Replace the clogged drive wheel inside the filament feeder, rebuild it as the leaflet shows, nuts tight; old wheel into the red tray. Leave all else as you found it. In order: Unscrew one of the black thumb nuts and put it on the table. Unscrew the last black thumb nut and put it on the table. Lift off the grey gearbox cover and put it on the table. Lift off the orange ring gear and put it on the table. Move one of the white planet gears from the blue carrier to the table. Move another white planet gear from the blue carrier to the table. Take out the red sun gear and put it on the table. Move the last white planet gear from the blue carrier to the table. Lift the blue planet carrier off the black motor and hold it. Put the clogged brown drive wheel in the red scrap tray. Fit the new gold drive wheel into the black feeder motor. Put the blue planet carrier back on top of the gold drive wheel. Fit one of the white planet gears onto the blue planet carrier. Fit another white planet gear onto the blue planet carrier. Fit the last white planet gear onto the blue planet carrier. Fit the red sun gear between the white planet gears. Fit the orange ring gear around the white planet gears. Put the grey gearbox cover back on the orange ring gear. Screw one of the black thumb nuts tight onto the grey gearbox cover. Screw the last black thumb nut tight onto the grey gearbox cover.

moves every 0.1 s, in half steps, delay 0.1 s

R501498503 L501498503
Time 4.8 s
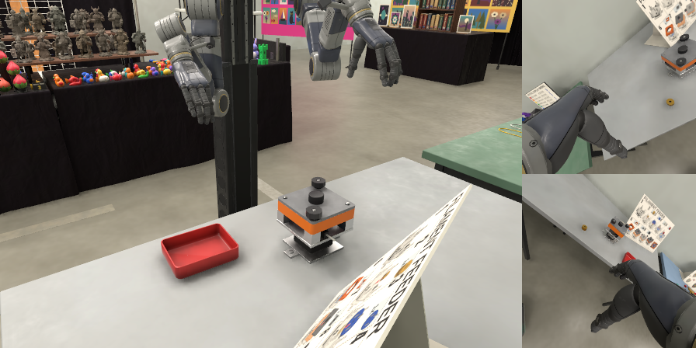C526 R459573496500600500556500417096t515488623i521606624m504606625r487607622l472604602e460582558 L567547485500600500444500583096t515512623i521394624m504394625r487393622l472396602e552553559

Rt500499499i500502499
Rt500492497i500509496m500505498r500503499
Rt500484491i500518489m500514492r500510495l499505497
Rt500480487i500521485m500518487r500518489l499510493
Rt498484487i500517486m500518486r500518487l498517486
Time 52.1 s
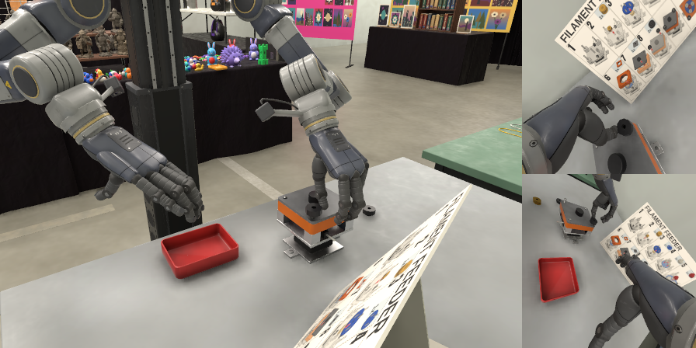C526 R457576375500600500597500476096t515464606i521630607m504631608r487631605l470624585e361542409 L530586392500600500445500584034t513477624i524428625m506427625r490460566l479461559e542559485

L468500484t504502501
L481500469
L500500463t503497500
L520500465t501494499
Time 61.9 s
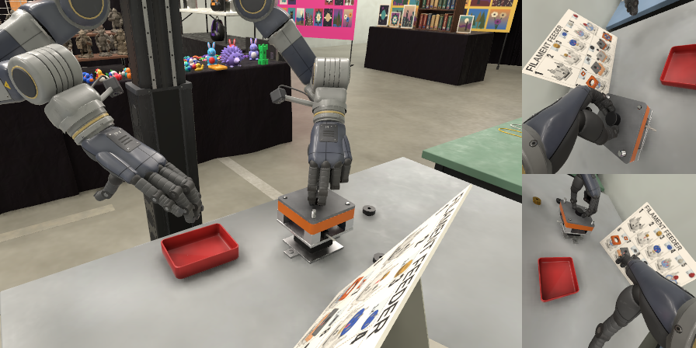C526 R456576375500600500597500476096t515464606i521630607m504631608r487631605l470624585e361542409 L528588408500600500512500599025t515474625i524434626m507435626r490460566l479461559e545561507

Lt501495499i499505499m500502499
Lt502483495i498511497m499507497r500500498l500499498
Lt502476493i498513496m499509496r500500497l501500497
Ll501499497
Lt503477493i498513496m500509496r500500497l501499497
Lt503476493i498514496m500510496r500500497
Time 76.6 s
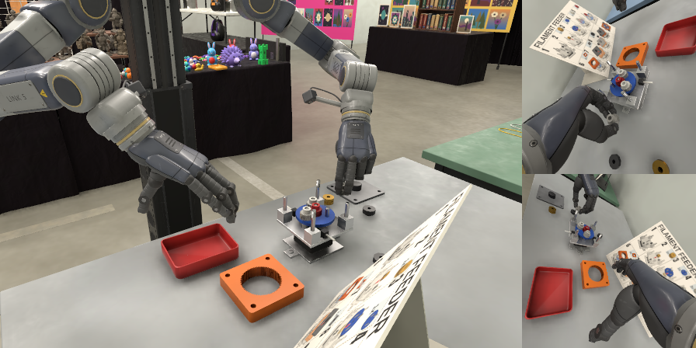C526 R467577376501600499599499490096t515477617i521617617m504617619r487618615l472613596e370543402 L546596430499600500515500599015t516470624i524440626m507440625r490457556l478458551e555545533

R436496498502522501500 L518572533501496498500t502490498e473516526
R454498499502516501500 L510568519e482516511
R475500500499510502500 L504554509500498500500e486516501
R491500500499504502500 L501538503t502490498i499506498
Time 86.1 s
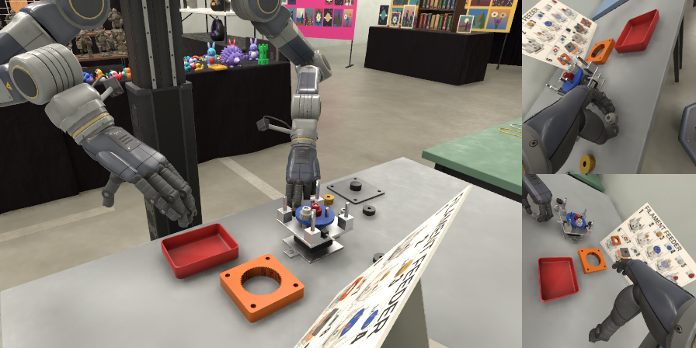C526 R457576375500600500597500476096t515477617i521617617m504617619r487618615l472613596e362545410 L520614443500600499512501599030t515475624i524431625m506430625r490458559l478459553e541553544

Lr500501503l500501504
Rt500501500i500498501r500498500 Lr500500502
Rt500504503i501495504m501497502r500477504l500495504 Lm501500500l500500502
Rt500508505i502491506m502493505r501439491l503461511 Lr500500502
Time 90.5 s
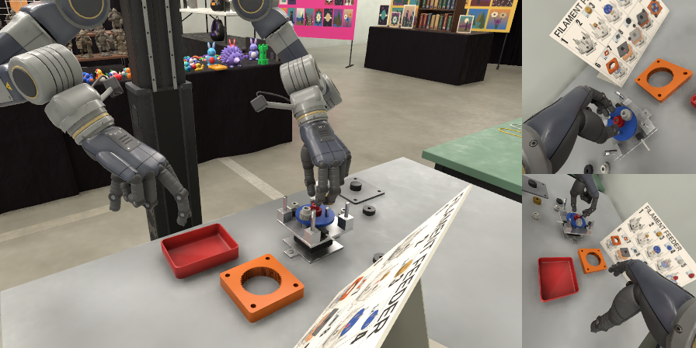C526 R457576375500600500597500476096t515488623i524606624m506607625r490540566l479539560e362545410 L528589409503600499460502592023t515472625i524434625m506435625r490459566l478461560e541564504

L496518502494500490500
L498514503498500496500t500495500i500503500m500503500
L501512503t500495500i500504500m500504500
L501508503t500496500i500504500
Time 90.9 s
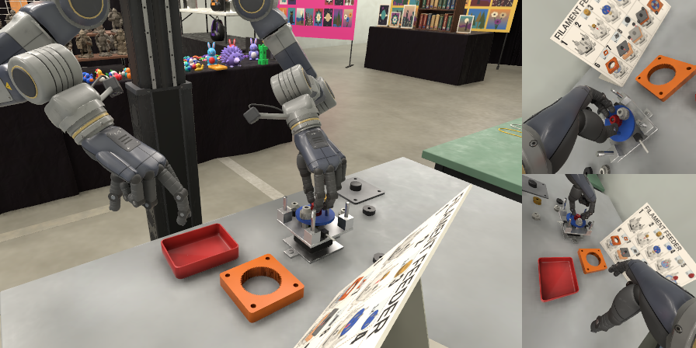C526 R456576375500600500597500476096t515488623i524606624m506607625r490540566l479539560e362545410 L527592408508600496461506592016t515468624i524437625m506437625r490459566l478461560e538566506

Li500504500m500504500
Lt499501500i500504500m500504500
Li500504500m500504500
Li500504500m500499500
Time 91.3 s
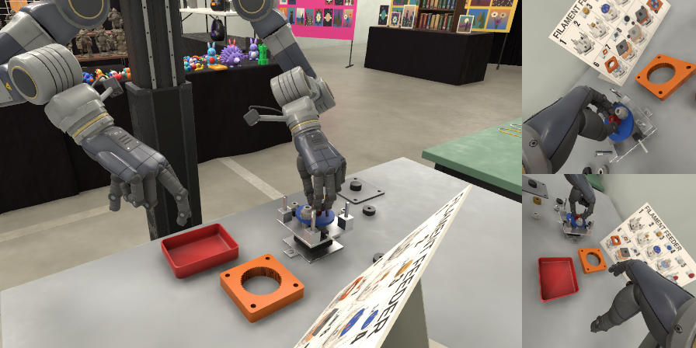C526 R456576375500600500597500476096t515488623i524606624m506607625r490540566l479539560e362545410 L527593408508600496461506592011t516467624i524442625m507440625r490459566l478461560e538566506

Li500504500m500499500
Li500505500
Li500502500
Lt500495498i499503498m500502499r500500499l501500499
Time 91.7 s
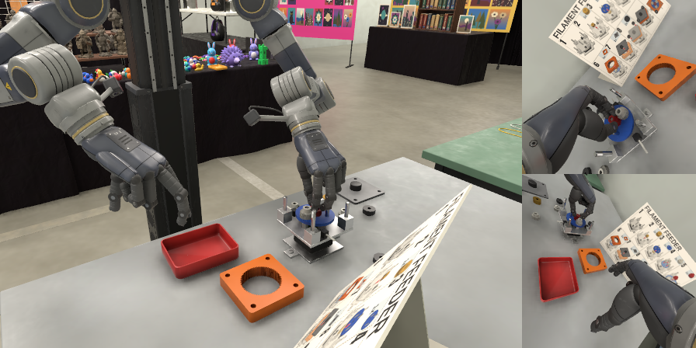C526 R456576375500600500597500476096t515488623i524606624m506607625r490540566l479539560e362545410 L527593408508600496461506592010t515467624i524444626m507440625r490459566l478461560e538566506

L501498503t501489497i498505498m499505498r500500497l501500497
L501496503t501486495i498507497m499506497
L501488503t501487496m499505498r500500497l501500497
L502480501t500492498i499506498m500502500r500500497l501500498e514492492
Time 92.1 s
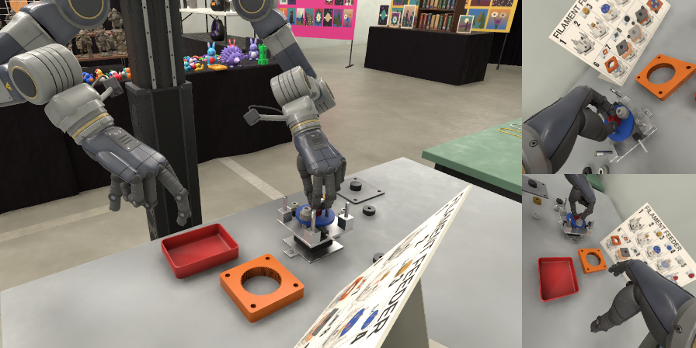C526 R456576375500600500597500476096t515488623i524606624m506607625r490540566l479539560e362545410 L527592409507600496461506592007t515465623i524444625m506442624r490460563l479461557e538566506

L502470501l500500498e517488487
L501462503t501492498m500503499r500500497l500500498e516488484
L515470513500506500500i499505498l500500498e515490506
L541488528500514500500r500499497l500499498e516490541
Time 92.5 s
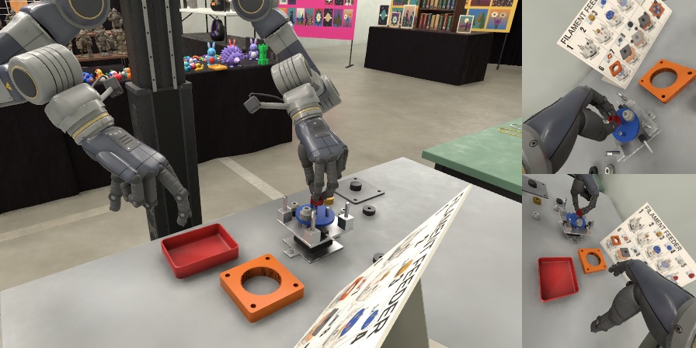C526 R457576375500600500597500476096t515488623i524606624m506607625r490540566l479539560e362545410 L529585409508600496462506592007t515465624i524444625m506442625r490460560l479461554e542563505

L565502535500522500500
L584512534500528500500
L590524519500530500500i499506498r500499498l500499498
L588534499500530500500t501490497
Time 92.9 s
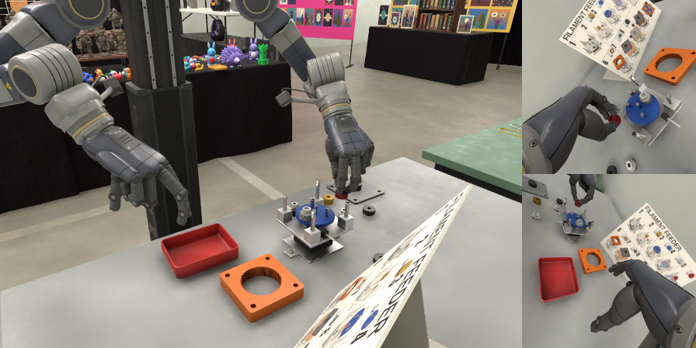C526 R457576375500600500597500476096t515488623i524606624m506607625r490540566l479539560e362545410 L546588415507600495481506598007t515465624i524444625m506442625r490459558l479459552e546559518

L580548486500530500500t502488496i498507497m500504498
L567562479499530502500r499499499l500499499
L545570482497528501500t502488496i498508497m500505498e519482483
L525570489498524499500e509494484
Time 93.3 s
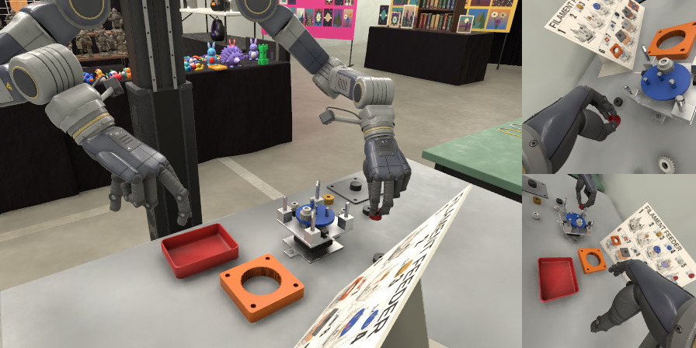C526 R457576375500600500597500476096t515488623i524606624m506607625r490540566l479539560e362545410 L561601411505600494503506600006t515465624i524444625m506442624r490458556l478458551e552553517

L509560496498516499500r500499500e499504486
L500544500498510499500
L499526502t501494499i499504499m500502499
L497512501t500501500i500499500m500499500r500501500
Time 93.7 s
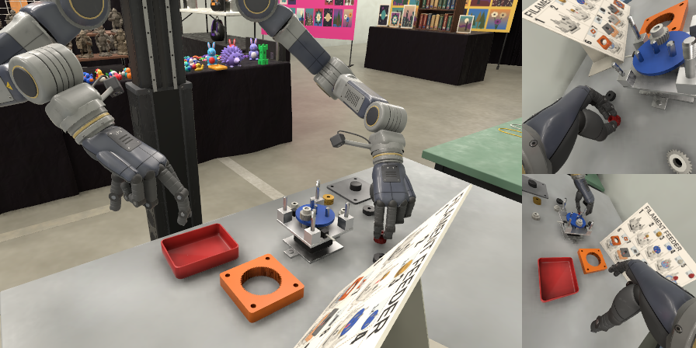C526 R457576375500600500597500476096t515488623i524606624m506607625r490540566l479539560e362545410 L562611410505600493512507599007t515465624i524444625m506442625r490457556l478458551e552554516

Lt500502500i500498500m500498500
Lt500503500i500497500m500497500
Lt500503500i500496500m500496500
Lt500505500i500492500m500495500r500501502l500501502
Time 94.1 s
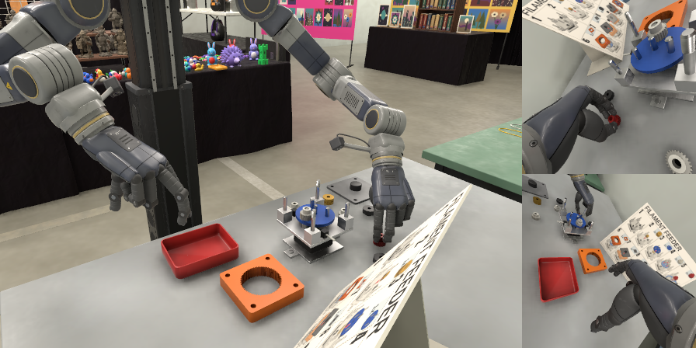C526 R457576375500600500597500476096t515488623i524606624m506607625r490540566l479539560e362545410 L562612410505600493512507599013t515468624i524441625m506439625r490458556l478458550e551555515

Lt500503500r500501503l500501503
Lt500502500r500501507l501502506
Lm500499501r500501506l501501503
hold
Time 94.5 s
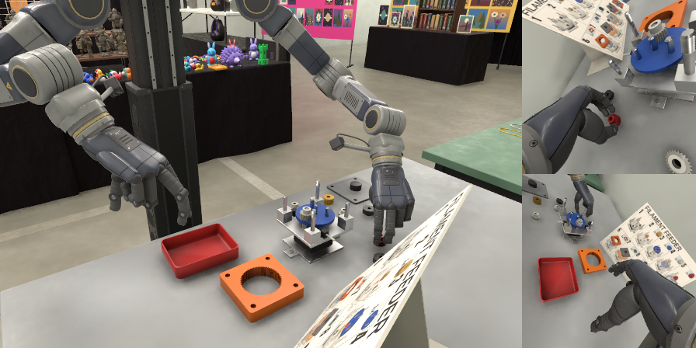C526 R457576375500600500597500476096t515488623i524606624m506607625r490540566l479539560e362545410 L562612410505600493512507599021t515471624i524434625m506435625r490460562l478460556e551555515

Lt500501500r500500502l500500502
L499490502r500500502
L499476502t500503501i500498500m500497500r500500502
L496452502503488502500t500505501i500496500m500495500r500500502l500500502
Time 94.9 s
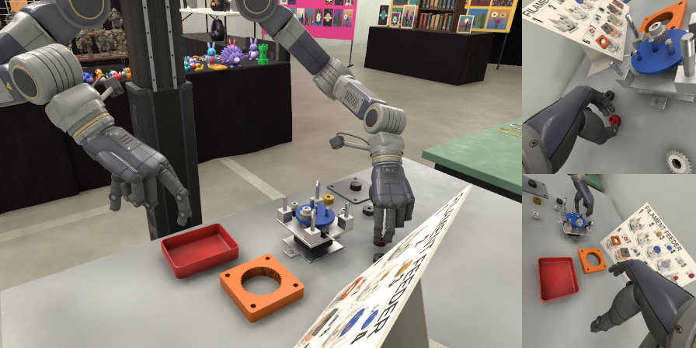C526 R457576375500600500597500476096t515488623i524606624m506607625r490540566l479539560e362545410 L562610410505600493512507599023t515472624i524434625m506434626r490460565l478460557e552554516

L491430500508474507500i500496500
L481422496509466508500
L470424497508464507500l501501501e515482481
L455432495504464505500
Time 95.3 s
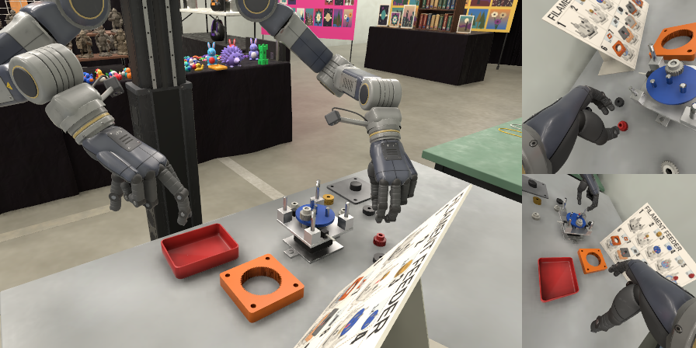C526 R457576375500600500597500476096t515488623i524606624m506607625r490540566l479539560e362544410 L558594410501600499488501599031t515476625i524430625m506430626r490460566l478460559e555551514

L439440493502464504500
L429454492502464501500
L423468490500464500500
L418480490500464500500
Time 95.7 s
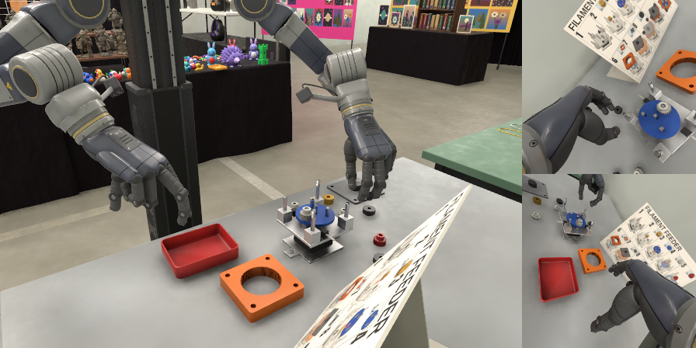C526 R457576375500600500597500476096t515488623i524606624m506607625r490540566l479539560e362544410 L543583408500600500462500592032t515477625i524430625m506430626r490460566l479461560e553553506

L415490491500464500500e480512434
L420502491500464500500e476512433
L428516493500466500500e468516438
L449526496500474500500
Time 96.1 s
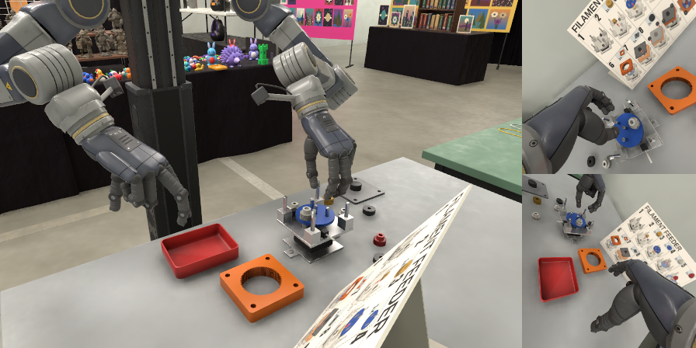C526 R457576375500600500597500476096t515488623i524606624m506607625r490540566l479539560e362545410 L526584406500600500438500579032t515477625i524430625m506430626r490460566l479461560e547557492

L475530500500482500500
L493520501500490500500
L499508502
L501502503
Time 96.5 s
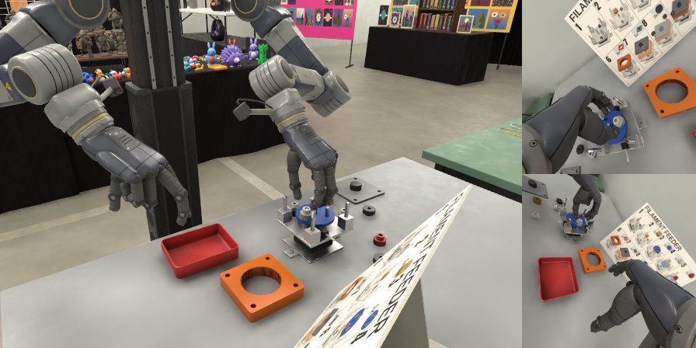C526 R457576375500600500597500476096t515488623i524606624m506607625r490540566l479539560e362545410 L523588405500600500431500573032t515477625i524430625m506430626r490460566l479461560e544559490

L501500503500500500500
hold
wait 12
L499512502
L501524503499500502500
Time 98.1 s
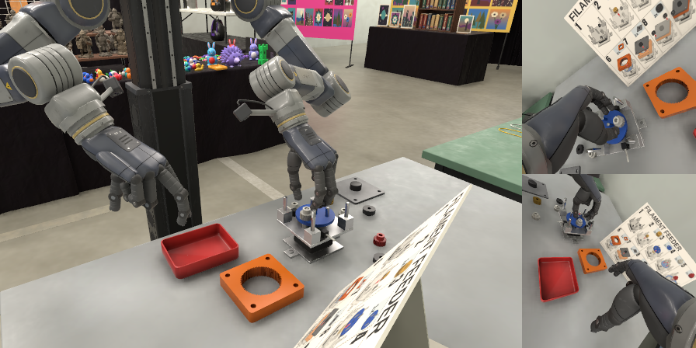C526 R457576375500600500597500476096t515488623i524606624m506607625r490540566l479539560e362545410 L523589405500600500431500573032t515477625i524430625m506430626r490460566l479461560e543559490

L501528503
L499524502t500494500i500505500m500505500
L501514503t500493500
L501508503t500493500i500506500m500506500
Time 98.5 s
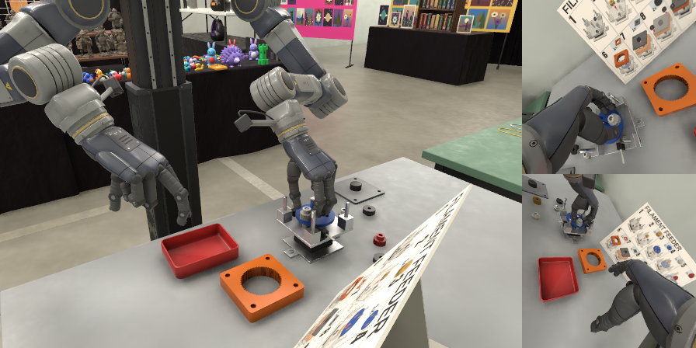C526 R457576375500600500597500476096t515488623i524606624m506607625r490540566l479539560e362545410 L523594405500600500431500573027t515474625i524432626m506432626r490460566l479461560e542561492

Lt500494500i500506500m500506500
Lt500494500i500506500m500506500
Lt500499500i500504500m500501500
Lt501493498i499502499m500502499r500500499
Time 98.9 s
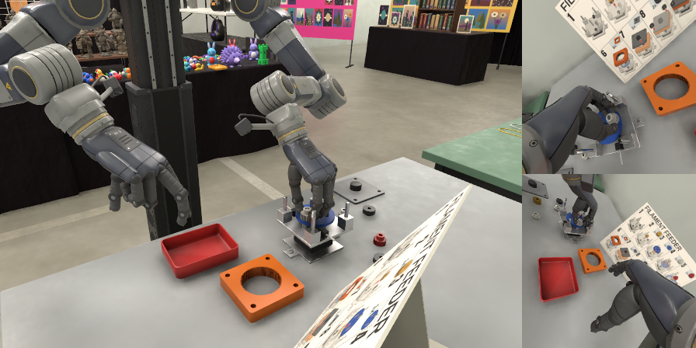C526 R457576375500600500597500476096t515488623i524606624m506607625r490540566l479539560e362545410 L523595405500600500431500573017t515469626i524438626m506438626r490460566l479461560e542561493

Lt501488496i499504498m500504497r500500497l500500498
Lt502484495i498506498m500506497
Lt501486495r500500497l501500497
Li499508498m500507498r500500497
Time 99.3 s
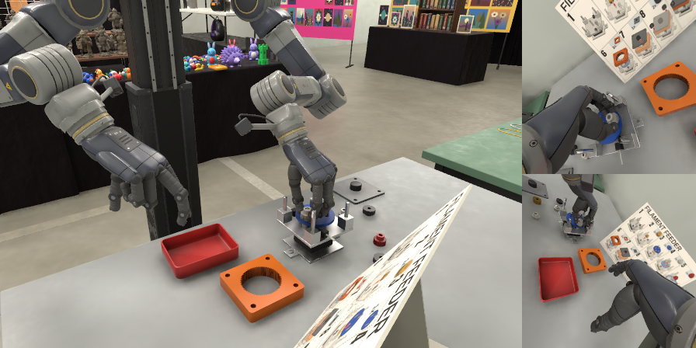C526 R457576375500600500597500476096t515488623i524606624m506607625r490540566l479539560e362545410 L523595405500600500431500573015t515467625i524437626m506437625r490460564l479461558e542561493

Lr500500497l501499497
Lt501487496r500500497
hold
Lm500507497r500500497l500500498
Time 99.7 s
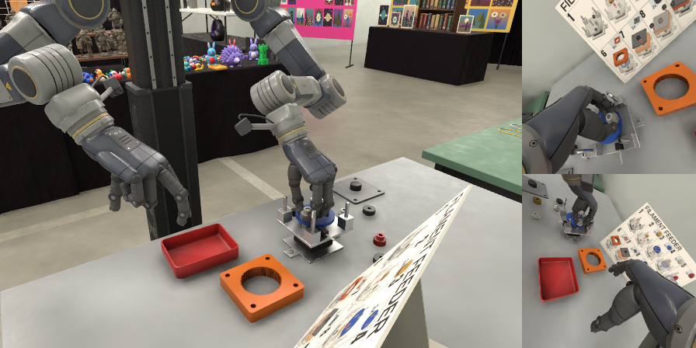C526 R457576375500600500597500476096t515488623i524606624m506607625r490540566l479539560e362545410 L523595405500600500431500573015t515467624i525438626m506438626r490460560l479460554e542561493

hold
hold
Lr500499498l500499498
hold
hold
Lr499498499l500499499
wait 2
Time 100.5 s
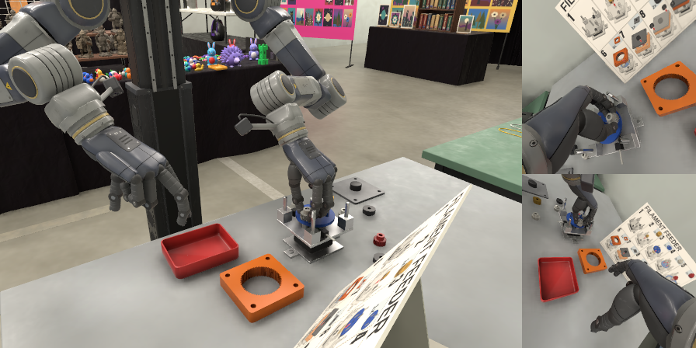C526 R457576375500600500597500476096t515488623i524606624m506607625r490540566l479539560e362545410 L523595405500600500431500573015t515467624i525438626m507438626r490458556l478458551e542561493

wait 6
L501496503
L501492503
L499484502e508490491
R502498504t500508502i500492502m500495501 L499478502
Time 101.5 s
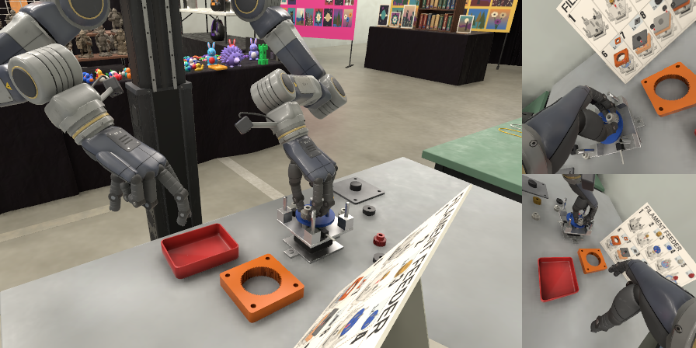C526 R457576375500600500597500476096t515488623i524606624m506607625r490540566l479539560e362545410 L523593405500600500431500573015t515467624i525438626m507438626r490458556l478458551e543560492

R515500511500496500500i500491502m500494501 L501470503
R533500519500490500500m500495500 L504464505500502500500
R556498527500482500500m500496499 L523468513500512500500
R573498537500476500500i500501500m500501500 L543478522500524500500
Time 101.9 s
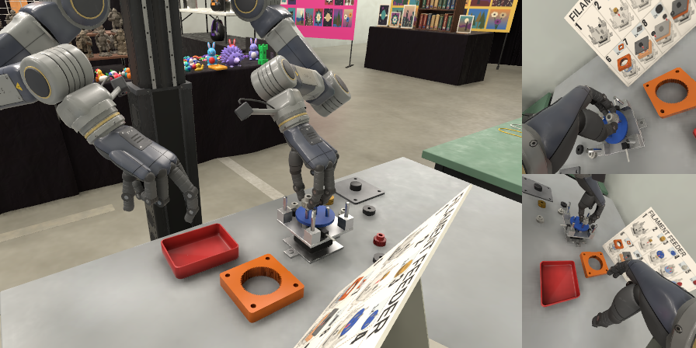C526 R464576378500600500599500484088t515495625i524598626m506600625r490540566l479539560e367545405 L525587406500600500434500575015t515467624i525438626m507438626r490458556l478458551e545559492

R584500543500474500500t500508501i499497500m500498500r500500499l500501499 L556492532500530500500e530488568
R590500544500472500500t499500500i500501500m501499500r500501500e570490446 L563502536500532500500
R592500545498472499500t500508501i500497500m500494500r500500499l500500499e578488448 L564508537500532500500
R592502545499472497500t500497499i500501499m500498500r500500501e583490455 L564512534500532500500
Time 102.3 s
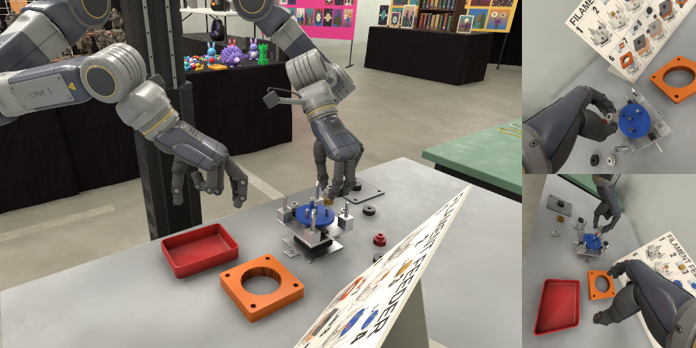C526 R483577388499600500600501505084t515499625i524597626m506598625r490540566l479539559e383543393 L538587413500600500454500589015t515467624i525438626m507438626r490458556l478458551e551556509

R590504544501470498500e588490463 L562518533500532500500
R587506545500470500500t500495499i500502500l500500501e592492472 L560526532500534500500
R587508545498472499500e593490479 L554536531500534500500
R588510543499472497500e596488485 L549544528500532500500
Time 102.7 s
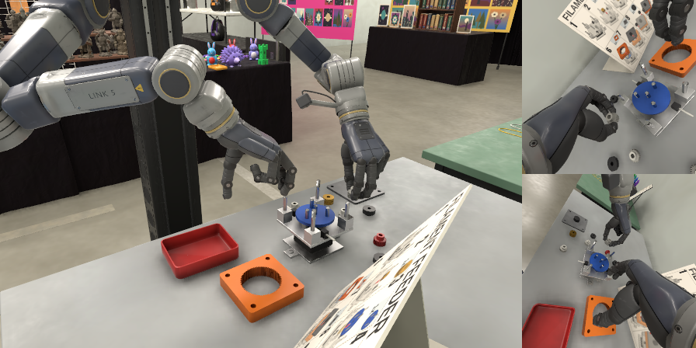C526 R503578397499600500596501528086t515496624i524598625m506597625r490540567l478539560e403540386 L551593419500600500478500598015t515467624i525438626m507438626r490458556l478458551e553551522

R588516543499472497500e598490494 L540552523500532500500
R585520541499472497500r500500499e597494504 L531560518500534500500
R571524536501474498500e585496512 L521562512498532499500
R557530530500478500500 L509560508498528499500
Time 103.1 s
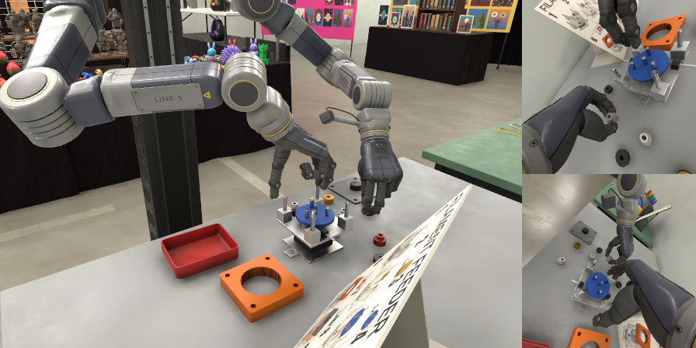C526 R522583406499600501588500548086t515496624i524598626m506597625r490540566l478539560e424538387 L559606423500600500503500600015t515467624i525438626m507438626r490458556l478458551e555548526

R536530518499486497500 L500548504500518500500
R516526509499490497500 L497534501500510500500t501490498i498506498m499506498
R502514504 L497518501t500497499i499502499m500502499
R499504502 L497506501t500501500i500499500m500499500
